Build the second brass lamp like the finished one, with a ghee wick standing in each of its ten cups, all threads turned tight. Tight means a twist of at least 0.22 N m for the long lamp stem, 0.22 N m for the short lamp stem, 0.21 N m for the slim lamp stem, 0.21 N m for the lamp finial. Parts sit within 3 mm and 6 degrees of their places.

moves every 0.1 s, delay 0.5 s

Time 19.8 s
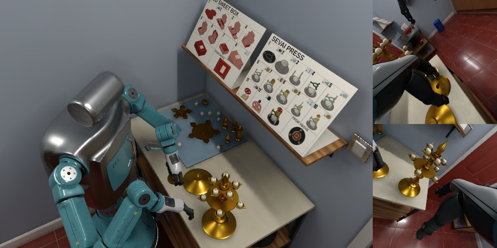C546 R486772389499600500599501511096t515488623i521606624m504606625e421768347 L485799450499600500451499587053t515493625i524426625m506426625e478799525

L499502500
hold
hold
R500501500
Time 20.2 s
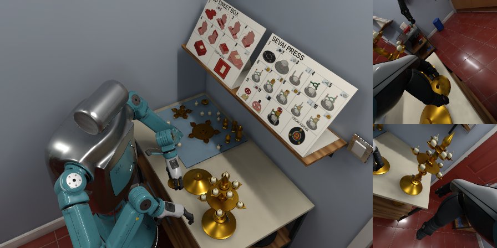C546 R486780389500600500599500511096t515488623i521606624m504606625e422776346 L485806450500600500451500587053t515493625i524426625m506426625e481808523

hold
hold
L506501506500502500500e505496513
L515503513500504500500e509491530
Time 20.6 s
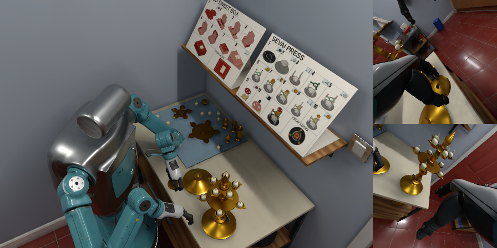C546 R486780390500600500599500511096t515488623i521606624m504606625e423777345 L484807450500600500451500587053t515493625i524426625m506426625e482809522

L526505523499507500500e507489543
L533507530499510499500
L538509534499512499500
L540509535499512499500
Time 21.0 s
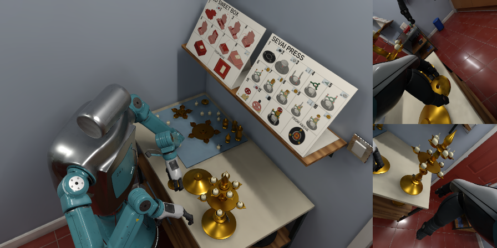C546 R486780389500600500599500511096t515488623i521606624m504606625e423778345 L485807451500600500452500588053t515493625i524426625m506426625e482809524

L536510532500510500500
L531512528500509500500
L521514519500506499500
L511513510500503499500
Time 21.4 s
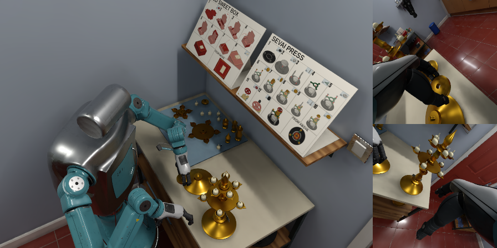C546 R486780390500600500599500511096t515488623i521606624m504606625e423778345 L498810462501600499465501593053t515493625i524426625m506426625e483804544

L504509503
L501504501
hold
hold
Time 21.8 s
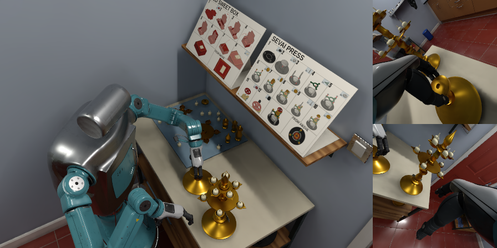C546 R486780390500600500599500511096t515488623i521606624m504606625e423778345 L512816474501600498477502597053t515493625i524426625m506426625e481800556

hold
L500500500
L501501499
L501502499
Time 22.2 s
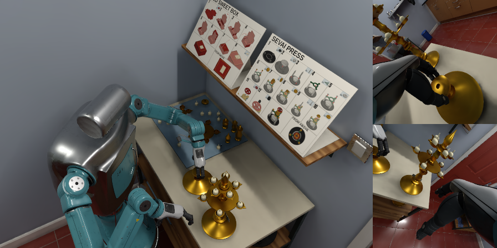C546 R486780390500600500599500511096t515488623i521606624m504606625e423778345 L513818475502600498478502598053t515493625i524426625m506426625e479801557

L500504500
L500505500
L500505500
L500505500
L500505500
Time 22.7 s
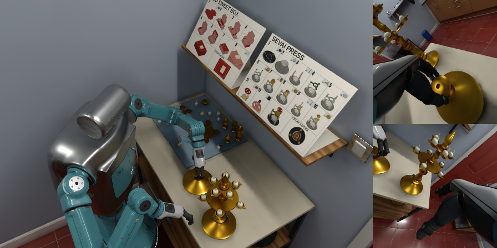C546 R486780390500600500599500511096t515488623i521606624m504606625e423778345 L513819475502600498478502598053t515493625i524426625m506426625e479801557

L500505500
L500505500
L500505500
L500505500
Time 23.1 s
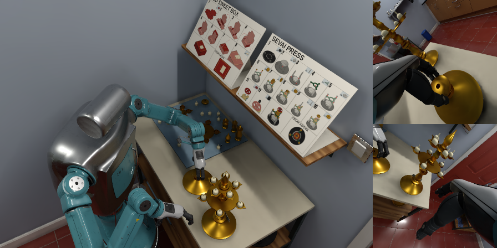C546 R486780390500600500599500511096t515488623i521606624m504606625e423778345 L513821475502600498478502598053t515493625i524426625m506426625e478802558

L499504500
L499504500
L500503500
hold
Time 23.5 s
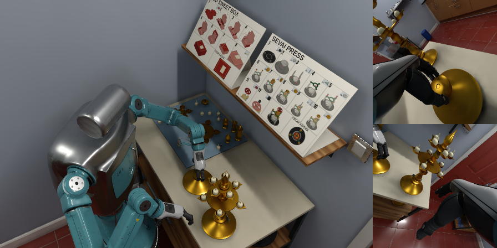C546 R486780390500600500599500511096t515488623i521606624m504606625e423778345 L513824475502600498478502598053t515493625i524426625m506426625e477802558

hold
L500499500t500486499i500507499
Lt500494500i500503500m500503499
Lt500501500i499500500m500499500
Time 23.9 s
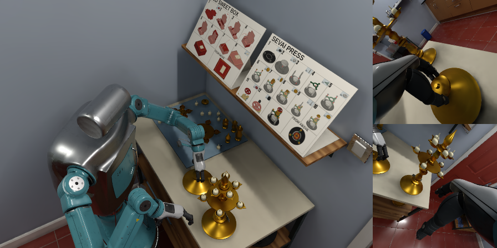C546 R486780390500600500599500511096t515488623i521606624m504606625e423778345 L513826475502600498478502598053t515493625i524426625m506426625e477803558

Lt500501500i499499500
Lt500501500i500498500m500498500
L500498500t500502500i500498500m500498500
L500489500t500504500i500496500m500496500
L501479501t500506500i500489500m500489500
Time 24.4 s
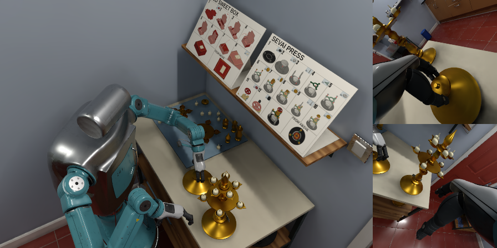C546 R486780390500600500599500511096t515488623i521606624m504606625e423778345 L513826475502600498478502598055t515495625i523425626m506425625e477803558

L506469508500499500500t500503500i500488500m500489500
L513465517500497500500t500500499
L522469527500495500500t500497500
L528478535500493501500t500496500
L532485539500492501500t500496500e498487517
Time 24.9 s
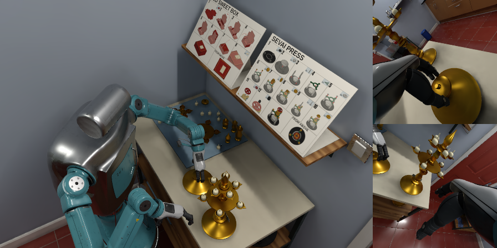C546 R486780390500600500599500511096t515488623i521606624m504606625e423778345 L513822475502600498478502598062t515498625i523422626m506421625e478801558

L533490540500492500500
L533494541501491500500
L533496542501491500500
L533497541501492500500
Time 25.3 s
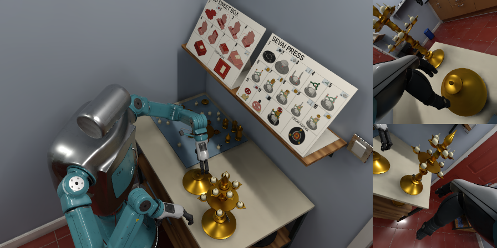C546 R486780390500600500599500511096t515488623i521606624m504606625e423778345 L520809483502600498473502596073t515499624i523411626m507411625e482794563

L533498541501492500500
L534499541501491500500
L534500541500491500500
L533500541501491500500
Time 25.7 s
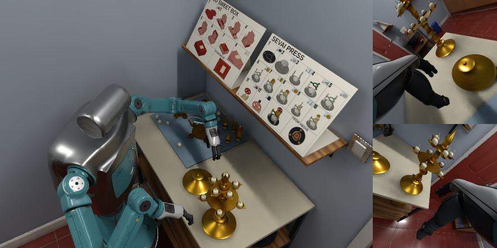C546 R486780390500600500599500511096t515488623i521606624m504606625e423778345 L534805501501600498461502592069t515495624i523411626m507411625e480789569

L533500541501491500500
L533500541501492500500
L533500540501492500500
L529501535501493500500
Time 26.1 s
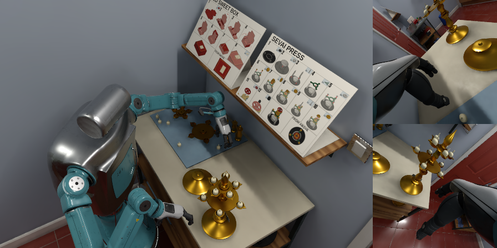C546 R486780390500600500599500511096t515488623i521606624m504606625e423778345 L548805518501600499450501586069t515495624i523411626m507411625e481785572

L524501530501494500500
L518500522501495500500
L512500514501497499500
L506500506501498499500
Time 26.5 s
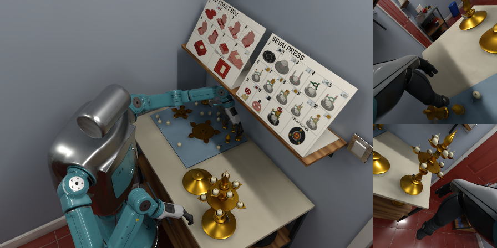C546 R486780390500600500599500511096t515488623i521606624m504606625e423778345 L562805536500600499440501580069t515495624i523411626m507411625e486780570

L502500502
hold
hold
L501509500t500495500i500503500m500505500
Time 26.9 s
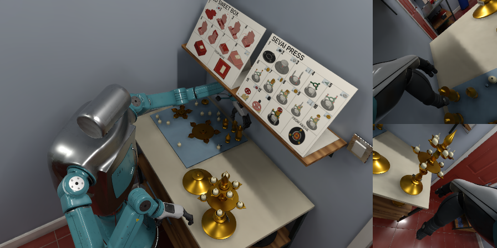C546 R486780390500600500599500511096t515488623i521606624m504606625e423778345 L572805547499600499433500574069t515495624i523411626m506411625e490776566

L501517501
L501523500t500495500i500503500m500505500
L501524500t500496500i500503500m500504500
L501521500i500504500
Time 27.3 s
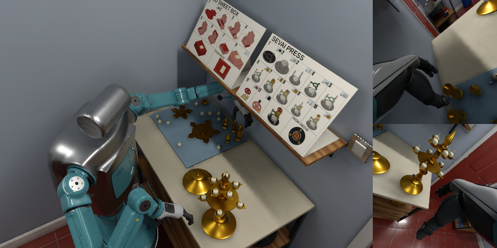C546 R486780390500600500599500511096t515488623i521606624m504606625e423778345 L573805548500600500432500574069t515495624i523411626m506411625e491775566

L500515500
L500510500t500498500i501500500m500501500
L500507500t500494500i500502500m500503500
Lt500499500i500501500m500501500
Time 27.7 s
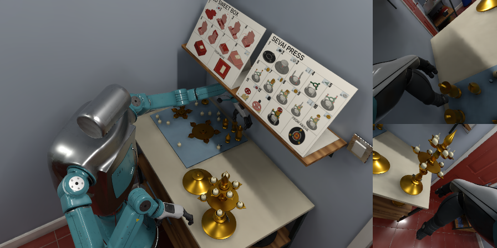C546 R486780390500600500599500511096t515488623i521606624m504606625e423778345 L573812549500600500432500574060t515490624i523414626m506417625e490779565

L500501500t500501500m500499500
hold
hold
Lt500501500
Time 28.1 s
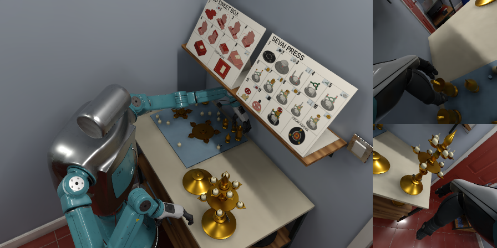C546 R486780390500600500599500511096t515488623i521606624m504606625e423778345 L573818549500600500432500574055t515487624i524417626m506419625e489780565

Lt500495500i500505500m500505500
hold
Li500505500m500505500
Lt500496500i500506500m500505500
Lt500496500i500506500m500505500
Lt500496500i500506500m500505500
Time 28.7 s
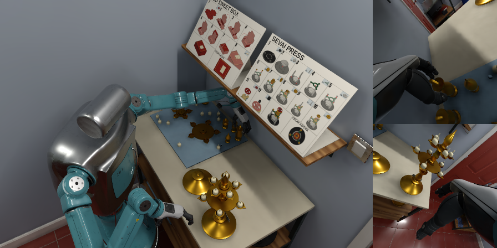C546 R486780390500600500599500511096t515488623i521606624m504606625e423778345 L573819549500600500432500574054t515487624i524418626m506419625e489781565

Lt500496500i500506500m500505500
Lt500496500i500506500m500505500
Lt500496500m500505500
Lt500495499i500504499m500502499
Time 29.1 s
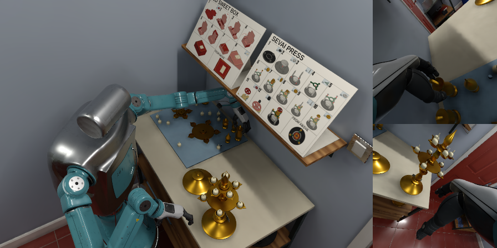C546 R486780390500600500599500511096t515488623i521606624m504606625e423778345 L573819549500600500432500574040t515481624i524426626m506426625e489781565

Lt501485496i499508497m500506497
Lt502476493i498512496m499510496
L500498500t502475492i498513496m499512495
L500493500t502475492i498515496m500513495
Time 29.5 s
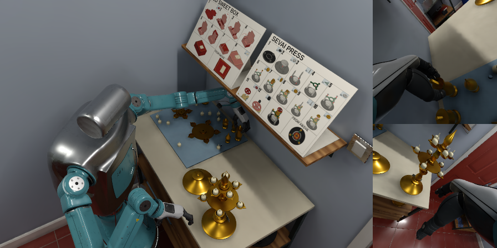C546 R486781390500600500599500511096t515488623i521606624m504606625e423778345 L573819548500600500432500574030t515477624i524432626m506432625e489781565

L500487499
L499480496m500512496
L494478486500497500500
L489477472500494500500
L484482460499491500500
L481487454499490500500
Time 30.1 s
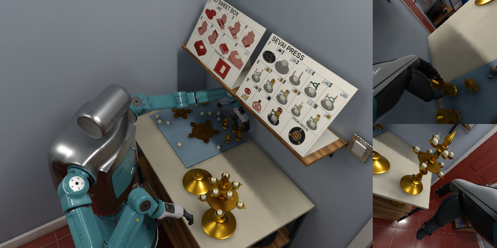C546 R486781390500600500599500511096t515488623i521606624m504606625e423778345 L573817548500600500432500574028t515476624i524433626m507432625e489780565

L480492451500489500500
L480493450500489500500
L480493449499489500500
L480492449499490500500
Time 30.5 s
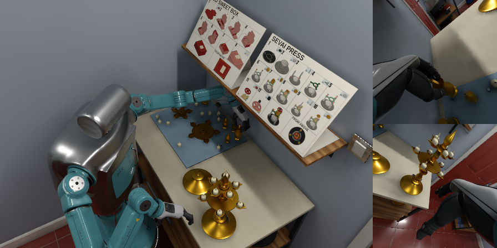C546 R486780390500600500599500511096t515488623i521606624m504606625e423778345 L569809538500600500427500568028t515476624i524433626m506432625e486782568

L479492450499489500500
L479492451499489500500
L476492453500488500500
L473491455500486500500
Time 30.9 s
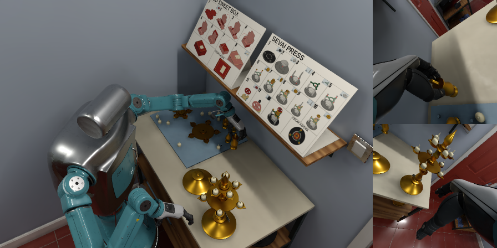C546 R486781390500600500599500511096t515488623i521606624m504606625e423778345 L561807517500600501417500555028t515476624i524433626m506432625e485787566

L469491458499484501500
L465490463499483501500
L464490472500483500500
L465490481500484500500e510493482
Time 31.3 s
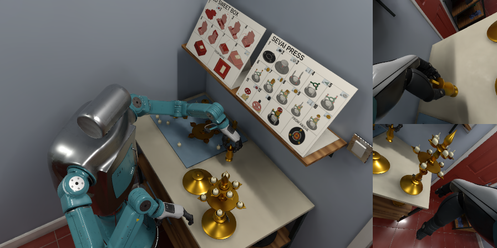C546 R486781390500600500599500511096t515488623i521606624m504606625e423778345 L551804496500600500409500541028t515476624i524433626m506432625e489791556

L465489487500485500500e521463504
L465490492500485501500e529435516
L465492496500483502500t503475492e527423511
L467495499500483502500e519430499
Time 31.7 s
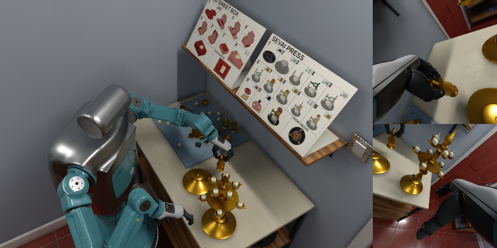C546 R486781390500600500599500511096t515488623i521606624m504606625e423778345 L537801481500600500401500517028t515476624i524433626m506432625e493794542

L470498499500485501500e513444491
L480504500500490501500e507467491
L490507500500495501500e503487495
L496506500500498502500e501497498
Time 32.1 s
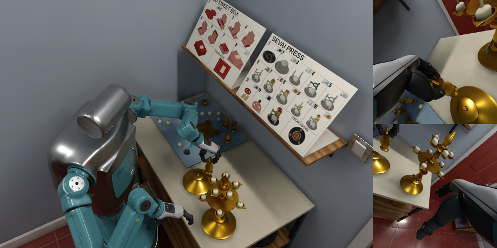C546 R486781390500600500599500511096t515488623i521606624m504606625e423778345 L522798476501600500400501494028t515476624i524433626m506432625e503772544

Le500499499
hold
hold
hold
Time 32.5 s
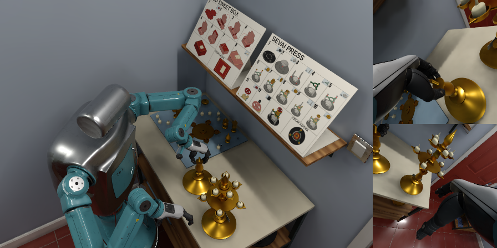C546 R486781389500600500599500511096t515488623i521606624m504606625e423778345 L513799476501600500402501479028t516476624i524433626m506432625e506757541

hold
L500500502501500499500e500495501
L501501502e500493501
L501502501e500493501
L500503500e500494500
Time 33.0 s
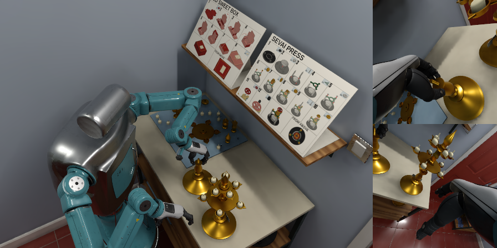C546 R486781390500600500599500511096t515488623i521606624m504606625e423778345 L513800476500600500402500479028t516476624i524433626m506432625e506757541

L500504500e500494500
L500503500e500495500
hold
L500498500
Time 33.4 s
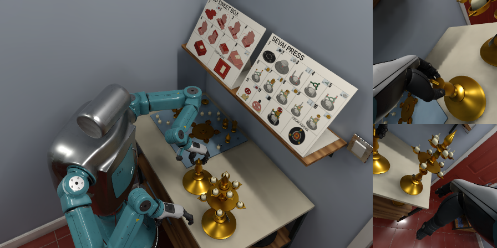C546 R486781390500600500599500511096t515488623i521606624m504606625e423778345 L513801477501600501402501479028t516476624i524433626m506432625e506756541

hold
hold
hold
hold
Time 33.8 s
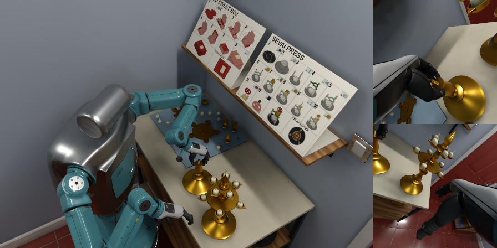C546 R486780390500600500599500511096t515488623i521606624m504606625e423778345 L513802477501600501402501479028t516476624i524433626m506432625e506754542

hold
L499499500
L500500501
L500501501
L500501501
L499502501
hold
L498501499
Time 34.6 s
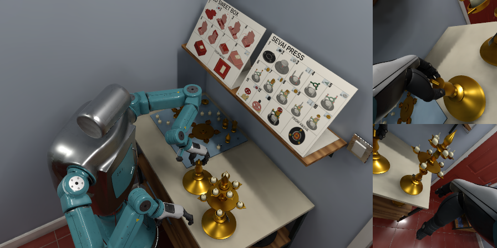C546 R486780390500600500599500511096t515488623i521606624m504606625e423778345 L513802477501600501402501479028t516476624i524433626m506432625e506754542

hold
L499502498
L500502499
L501502499
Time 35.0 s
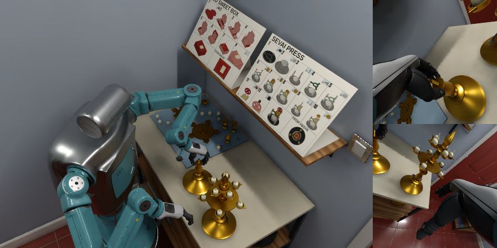C546 R486780390500600500599500511096t515488623i521606624m504606625e423778345 L513802477501600501402501479028t516476624i524433626m506432625e506754542

L502501500
hold
L501502501
L500501501
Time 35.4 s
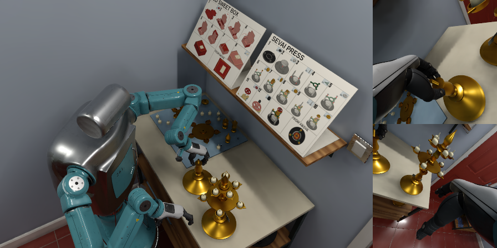C546 R486781390500600500599500511096t515488623i521606624m504606625e423778345 L513802477501600501402501478028t516476624i524433626m506432625e506754541

L499501501
L499501500
hold
hold
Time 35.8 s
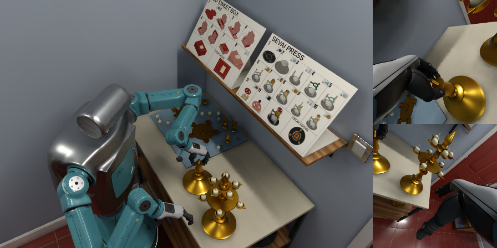C546 R486781390500600500599500511096t515488623i521606624m504606625e423778345 L513802477501600501402501479028t516476624i524433626m506432625e506754542

hold
L500502500
L500503500e500498499
L500504500e500495499
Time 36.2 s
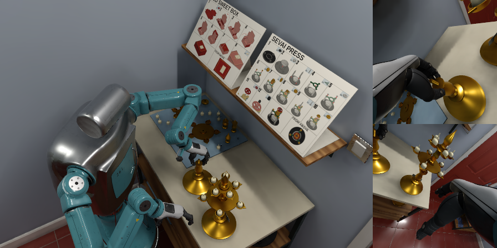C546 R486780390500600500599500511096t515488623i521606624m504606625e423778345 L513802477501600501402501479028t516476624i524433626m506432625e506754542

Le500494499
L501497500e500501500
Le500504501
hold
L500497500
hold
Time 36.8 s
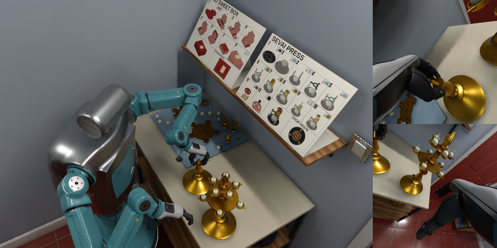C546 R486780389500600500599500511096t515488623i521606624m504606625e423778345 L513803477501600501402501479028t516476624i524433626m506433625e506752541

hold
L500497500500504500500t503476493m500511496e499492504
L499498500499511500500t502479494i497513496m500509496e497486513
L499499500499527500500t502481495i498512497m500508497
L499499500499543501500t501483496i498511497m500507497
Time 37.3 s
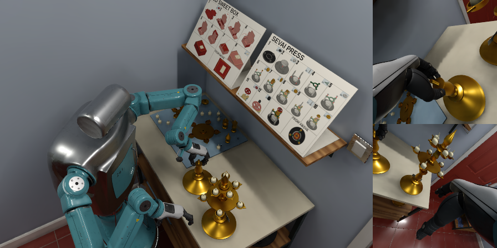C546 R486780390500600500599500511096t515488623i521606624m504606625e423778345 L513803477500600501402500479028t516476624i524433626m506433625e506753541

L499499500500551501500t500484496
L499500500500552500500t500485496i498510497
L498500500500552500500t499486497m500506498
L498499501499551501500e480498527
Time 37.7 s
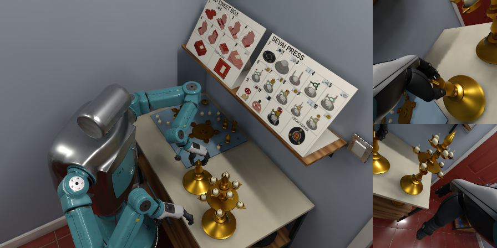C546 R486781390500600500599500511096t515488623i521606624m504606625e423778345 L513803477500600500400500498029t517476624i523433626m506433625e505750547

L499499501499548501500t499487497
L499499501499545501500
L499500501499543501500
L499500500500543501500t500488497
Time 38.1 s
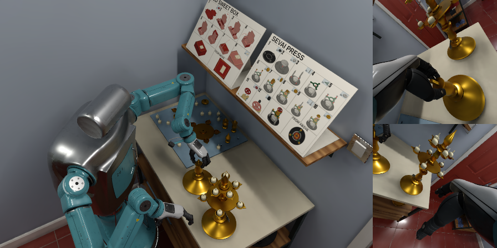C546 R486780390500600500599500511096t515488623i521606624m504606625e423778345 L513803477500600501426499567029t517476624i523432626m506432625e495751566

L499499500500544500500
L499499501500548501500e516505476
L500500501500551501500
L499500500500552501500
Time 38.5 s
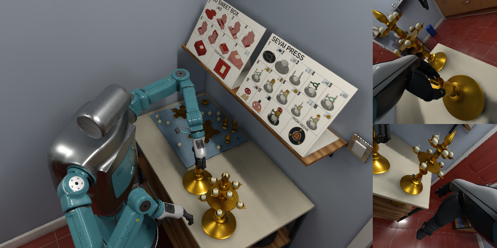C546 R486781389500600500599500511096t515488623i521606624m504606625e423778345 L513803477500600500484500599029t516476624i523432626m506432625e492751570

L499499501501553500500e520503458
L499499501501553500500t499488497i500509498
L500499500501552500500e515494454
L500499500500552500500
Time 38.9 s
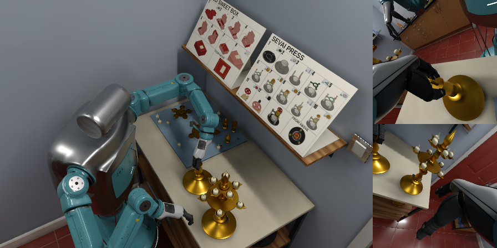C546 R486780389500600500599500511096t515488623i521606624m504606625e423777345 L513803476500600500550500587029t516476624i523432626m506432625e499753560

L500499500500552500500e508493457
L500499500500552500500e505483461
L500499500501547499500e502474467
L500499500501529499500e500479480
